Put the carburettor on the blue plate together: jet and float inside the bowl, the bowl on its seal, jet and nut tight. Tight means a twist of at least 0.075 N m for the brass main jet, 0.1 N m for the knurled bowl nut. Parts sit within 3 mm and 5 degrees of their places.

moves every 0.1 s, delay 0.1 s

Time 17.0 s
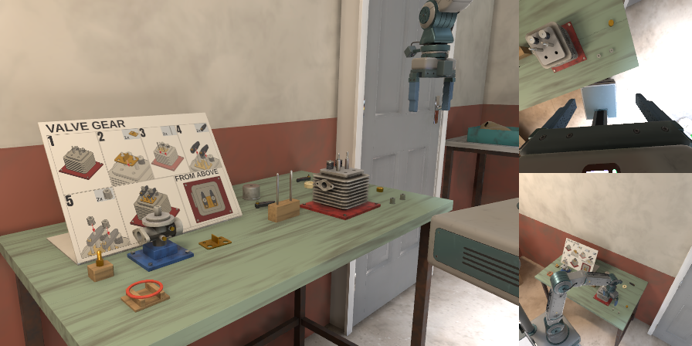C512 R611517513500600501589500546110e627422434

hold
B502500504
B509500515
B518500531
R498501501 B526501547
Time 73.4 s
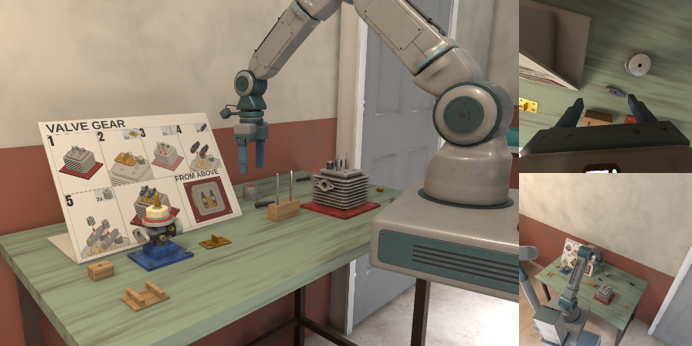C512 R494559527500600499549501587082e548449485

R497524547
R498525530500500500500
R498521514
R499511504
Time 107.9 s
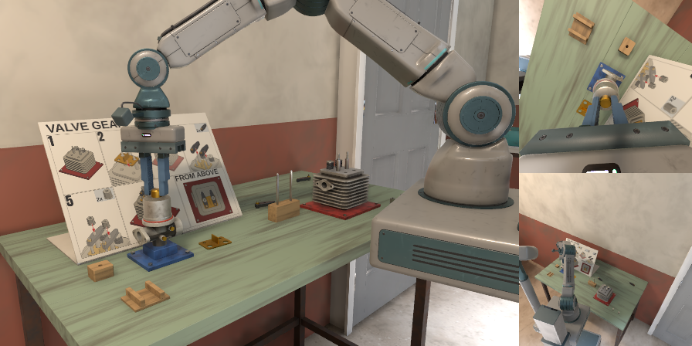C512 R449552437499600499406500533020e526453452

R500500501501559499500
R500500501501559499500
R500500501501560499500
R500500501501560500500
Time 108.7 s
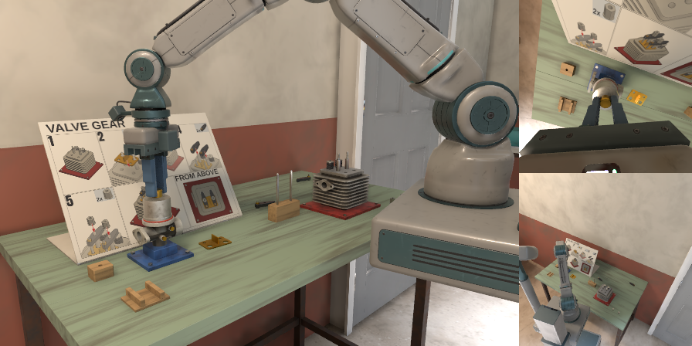C512 R449552437500600499547501588020e526452437

R500500501501559499500
R500500501501560499500
R500500501501560499500
R499500501501560500500
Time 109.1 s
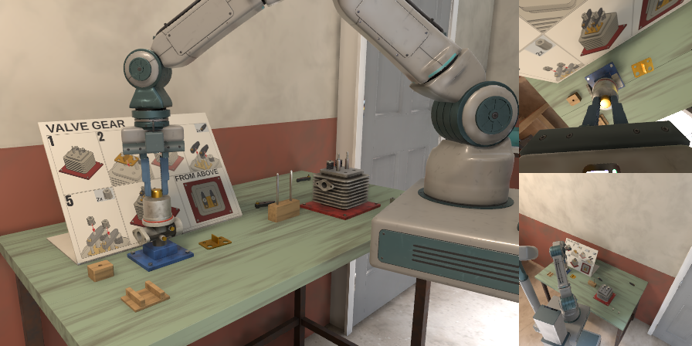C512 R449552437500600499598500522020e526452430

R499500501501560499500
R499500500501560499500
R499500500502559500500
R499500500502559500500
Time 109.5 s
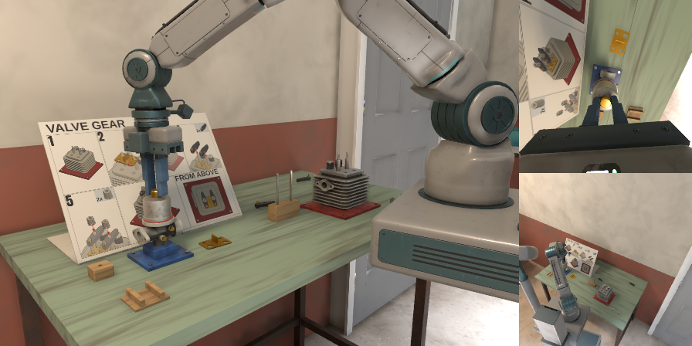C512 R449552437501600499573499432020e525454420

R499500500501560500500
R499499501501556501500
R499499501501536501500
hold
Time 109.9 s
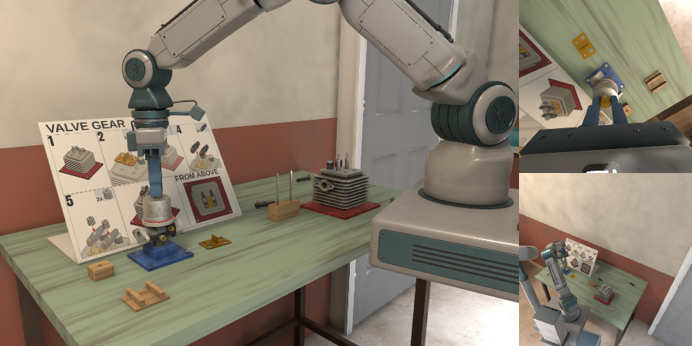C512 R449552437500600499509499400020e525456415

R499499501501502500500
hold
hold
R500500500500500500500
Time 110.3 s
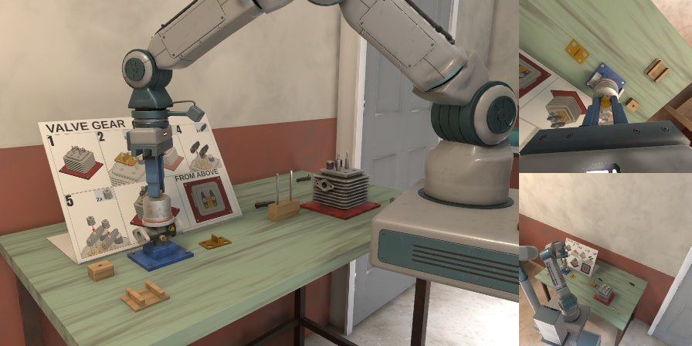C512 R449552437500600500496500400020e525457414

hold
hold
hold
R500500500500491500515
R499499501500482500512
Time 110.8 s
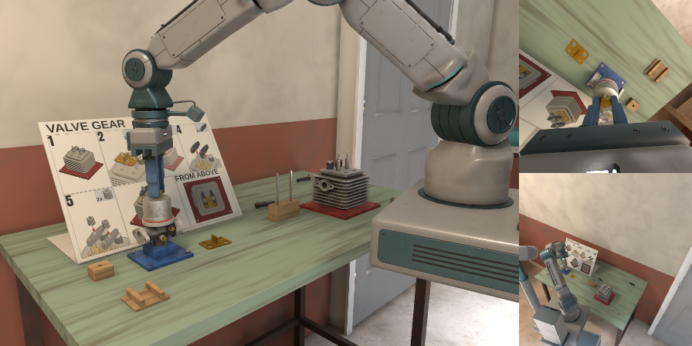C512 R449552437500600500496500400020e525457414

R499500501500472500500
R500500500499463500500
R501500500499453500500
R501500501499445500500
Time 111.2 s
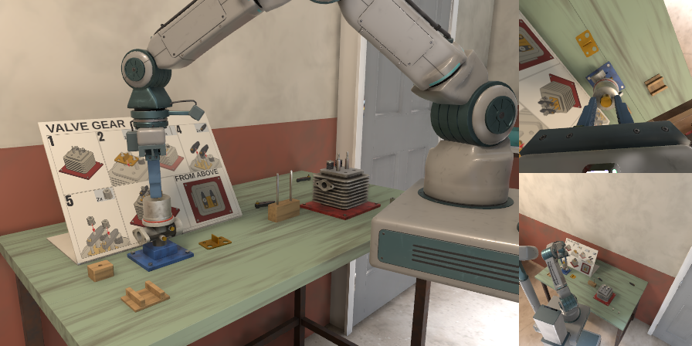C512 R449552437500600500533500406032e525456417

R500500500499441500500
R500500500499440500500
R500500500499440500500
R500500500499440500500
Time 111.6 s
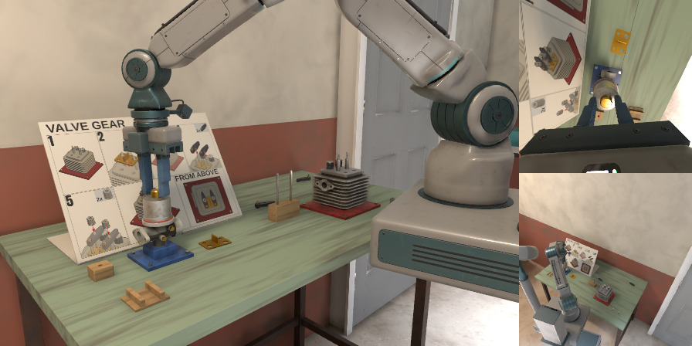C512 R449552437500600500591500459032e525453424

R500500500499441501500
R500500500499441501500
R501500500499440500500
R500500500500440500500
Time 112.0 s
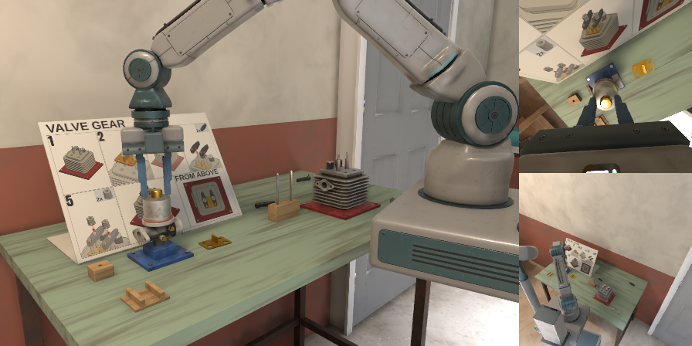C512 R449552437500600500585500552032e526452434

R500500500500440500500
R500500500499440500500
R500500500499441500500
R500500501499441500500
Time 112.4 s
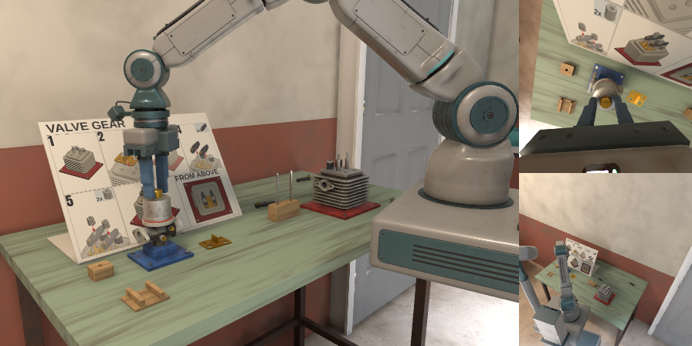C512 R448552437500600500516500599032e526452441

R501500500500440500500
R501500500500440500500
R500500500499440500500
R500500500499441500500
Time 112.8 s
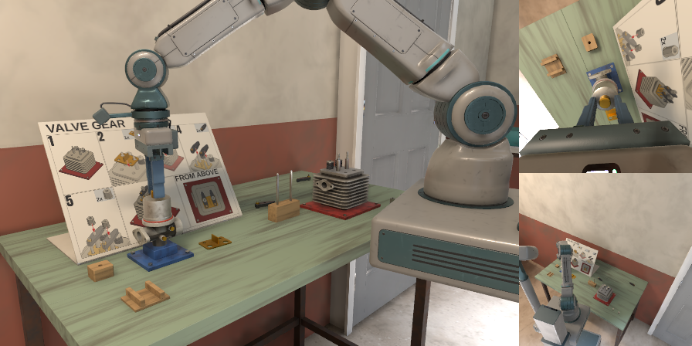C512 R449552437500600500444500583032e526453446

R500500501499441500500
R501500500499440500500
R500500500499440501500
R500499500499440501500
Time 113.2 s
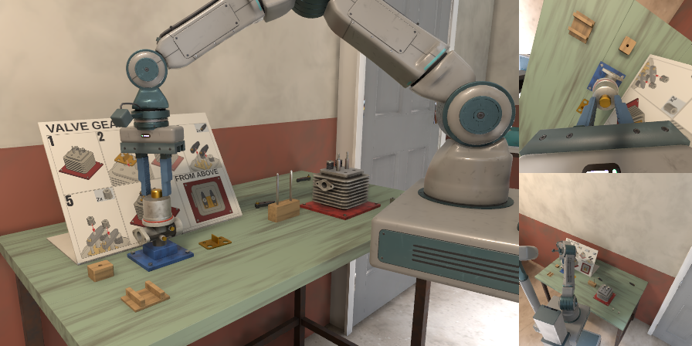C512 R449552437501600500400501501032e526455456

R500499500500441500500
R500500500500441500500
R500500500499440501500
R501500501499440501500
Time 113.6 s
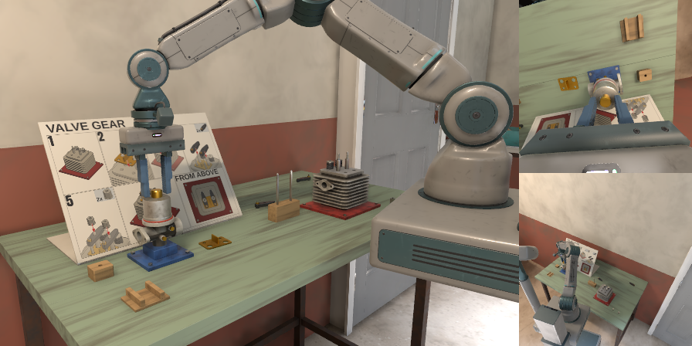C512 R449552437500600500426501433032e525458461

R501500500499440500500
R500500499500444500500
R500500500500464500500
hold
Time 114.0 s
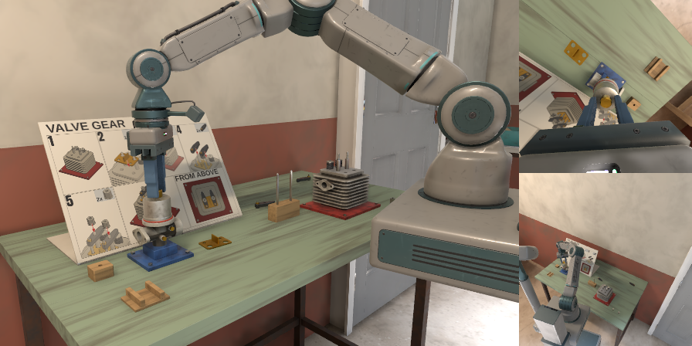C512 R449552437500600500509500400032e525462468

hold
hold
R500500500500502500468
R500500500500507500500
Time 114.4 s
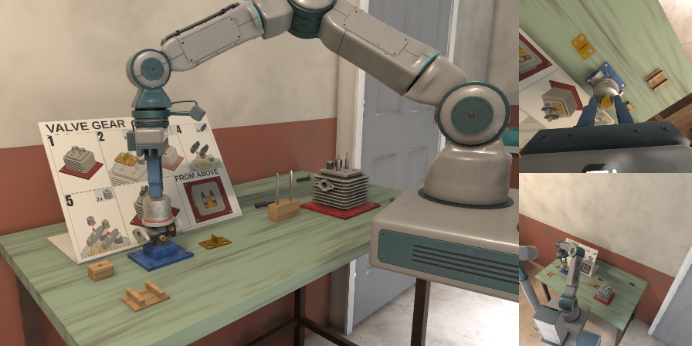C512 R449552438500600500513500401032e525462469

R500500500500525500500
R500500501500544500500
R500500501501555500500
R500500501501559500500
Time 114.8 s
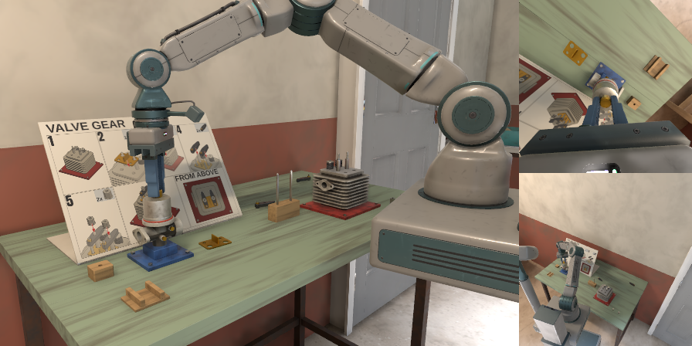C512 R449552437500600500470500404020e525459464

R500500501501560499500
R500500501501560499500
R500500501501560499500
R500500501501560499500
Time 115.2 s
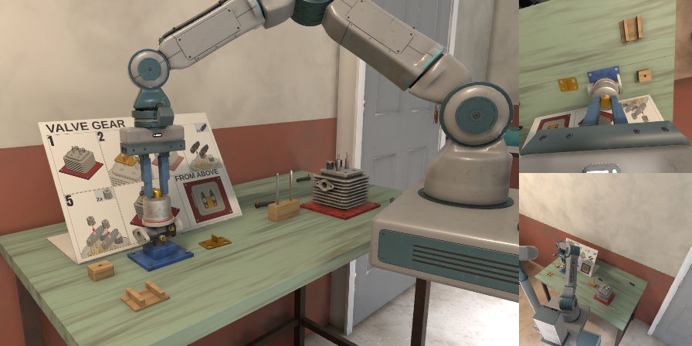C512 R449552437500600499408500460020e526456457

R500500501501560499500
R499500501502560499500
R499500501501560499500
R499500501501560499500
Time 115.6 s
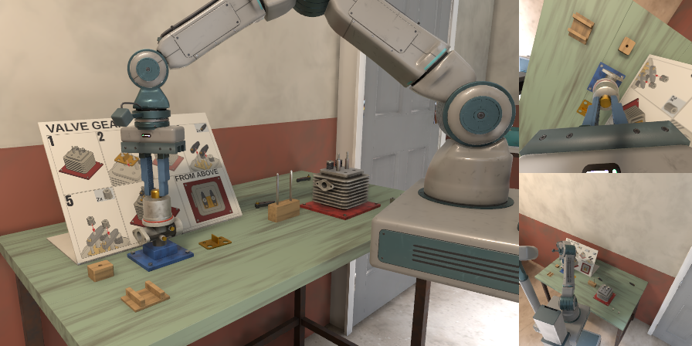C512 R449552437500600500410500544020e526453450

R499501501501560500500
R499501501501560500500
R499501501501560500500
R499501501501560500500
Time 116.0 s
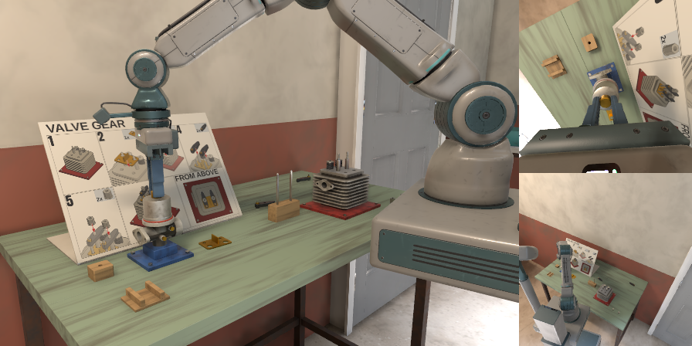C512 R449552437500600499465501594020e526452444

R499500501501560500500
R499500501501560499500
R499500501501560499500
R499500501502560500500
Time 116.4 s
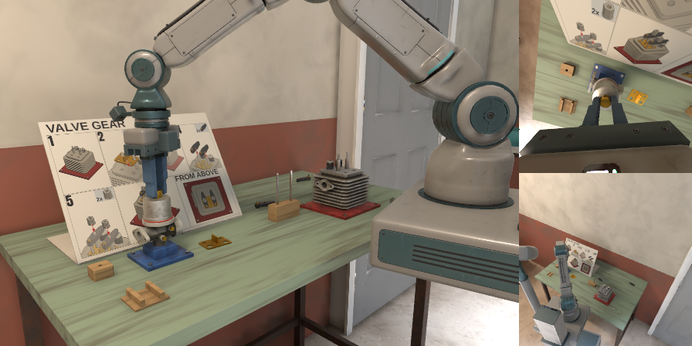C512 R449552437500600499548501588020e526452437

R499500501502560500500
R499500501501560500500
R499500501501560500500
R499500501501560499500
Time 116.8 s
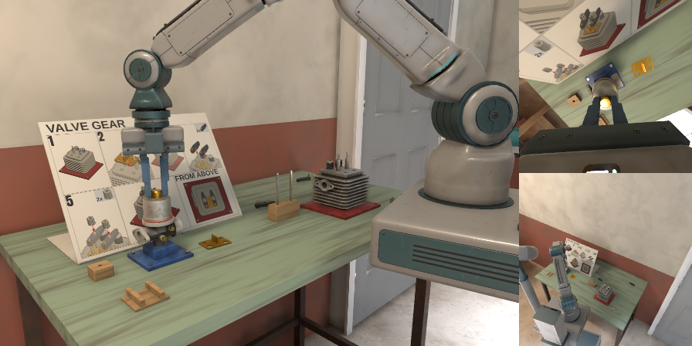C512 R449552437500600499598500520020e526452430

R499500501501560499500
R499500501501560500500
R499500501501560500500
R499500501501558500500
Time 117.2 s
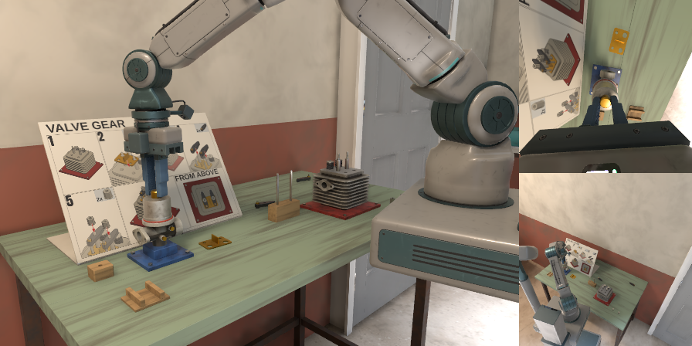C512 R449552437500600499572500430020e525454421

R499500501501551500500
R499500501501543500500
R499500500501531500500
R499500500501521500500
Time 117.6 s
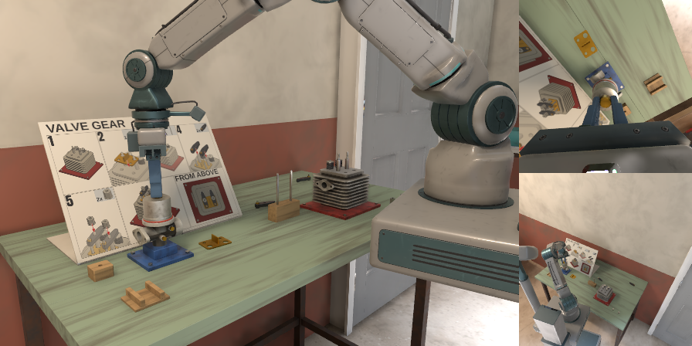C512 R449552437500600499511499401020e525456415

R499500500501511500500
hold
hold
R499500501500500500530
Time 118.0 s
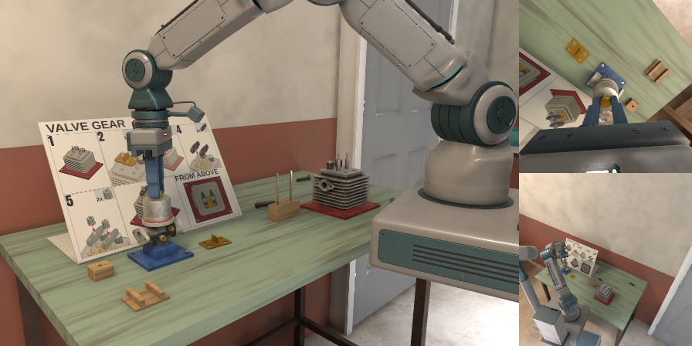C512 R449552437500600500498500400020e525457414

hold
hold
hold
R501498499
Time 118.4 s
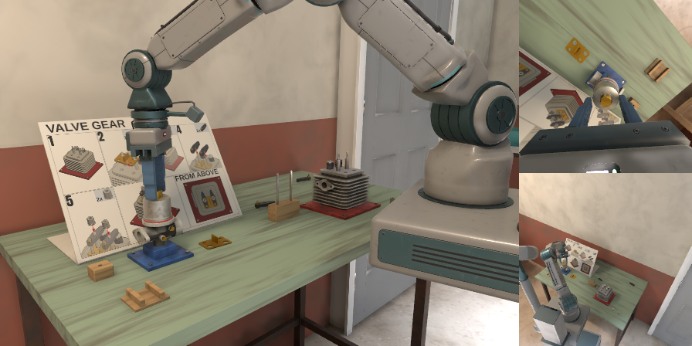C512 R448552437500600500497500400050e525457415

R501488500
R500476500
R500461500
R500453499
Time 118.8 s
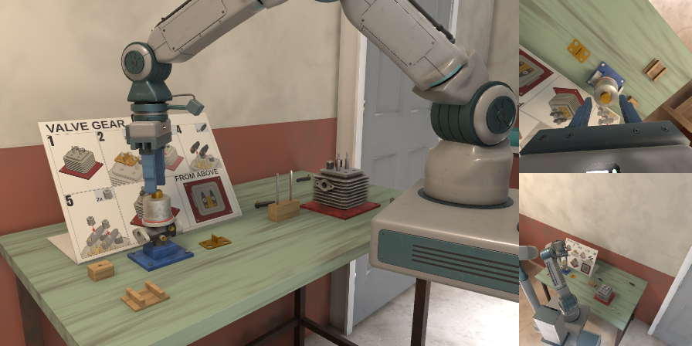C512 R449545437500600500497500400050e528453415

R500458500
R500470500
R500486500
hold
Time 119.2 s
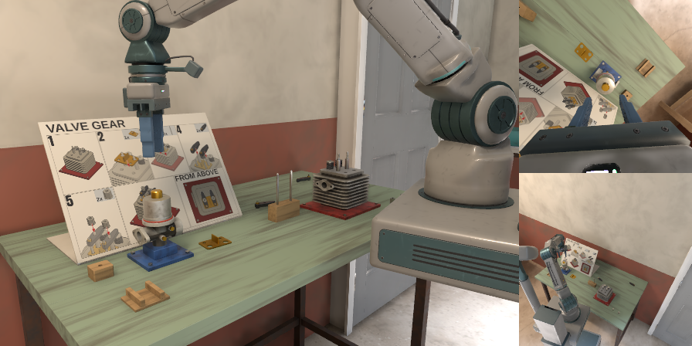C512 R449531437500600500497500400050e531450416

hold
R500500500
hold
hold
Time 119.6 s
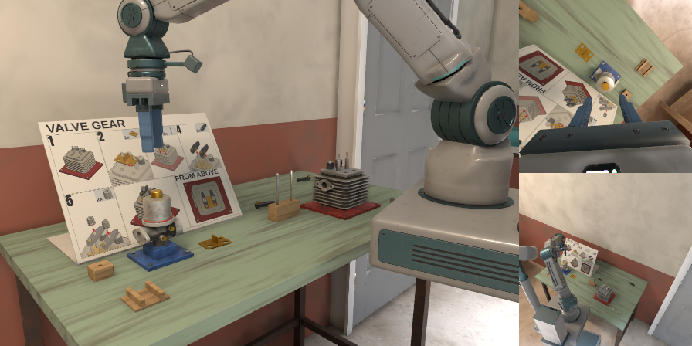C512 R449529437500600500498500400050e531449416

hold
hold
hold
hold
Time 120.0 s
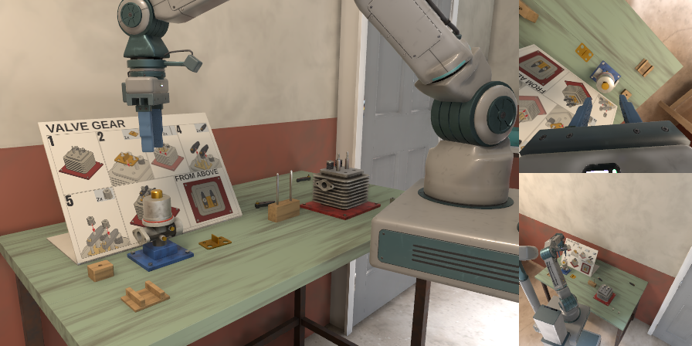C512 R449529437500600500498500400050e531449416

done
